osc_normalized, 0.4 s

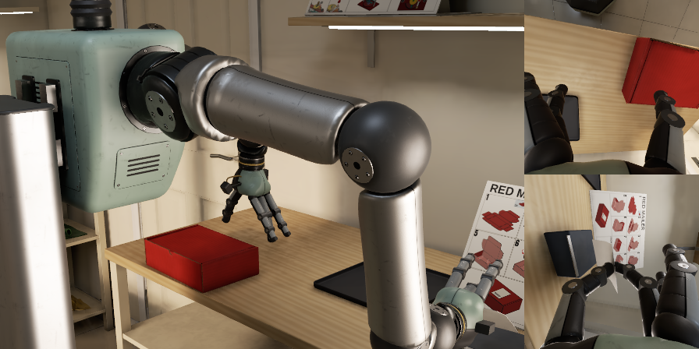R 455 -476 182, 93 27 -24, 24 3 97, 0, tips 0 -4 142, 23 79 145, 0 7 146, -23 78 145. L 504 166 169, -1 11 -99, -9 99 11, 126, tips 0 75 145, 23 -103 129, 0 -74 147, -23 -102 130. Base. Camera -509 -1070 685, 63 74 -24, 75 -66 -3

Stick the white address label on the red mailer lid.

[0.000, -0.004, -0.002, 0.000, 0.000, 0.000, 1.00, 0.000, 0.000, 0.000, 0.000, 0.000, 0.000, 0.000, 0.000, 0.000, 0.000, 0.000, 0.000, -0.001, -0.004, 0.001, 0.003, 0.000, 0.000, -1.00, 0.000, 0.000, 0.000, 0.000, 0.000, 0.000, 0.000, 0.000, 0.000, 0.000, 0.000, 0.000, -0.005, 0.252, -0.002]
